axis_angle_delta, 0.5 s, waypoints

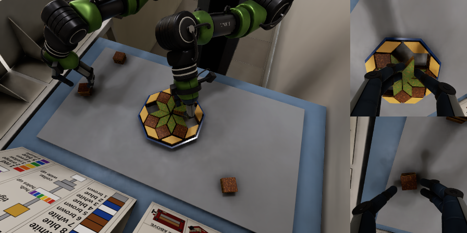R 555 -338 69, 0 0 -100, -46 89 0, 47, tips 0 -33 145, 12 31 146, -12 32 147. L 517 35 84, 0 0 -100, 74 68 0, 19, tips 0 19 145, 12 -16 146, -12 -19 147. Base. Camera 783 116 587, -41 -17 -90, -39 92 0

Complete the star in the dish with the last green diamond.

right position: -0.1 0.1 -2.7; rotation: 0.39 -0.26 -0.88 0.4; gripper: 4.7; thumb: 0.0 0.1 0.0; index: 0.0 0.0 0.0; middle: 0.0 -0.1 0.0
left position: 0.0 0.0 -2.0; rotation: -0.12 -0.17 -0.98 2.6; gripper: 1.6; thumb: 0.0 -0.1 0.0; index: 0.0 0.1 0.0; middle: 0.0 0.2 0.0
base: 0.0 0.0 0.0
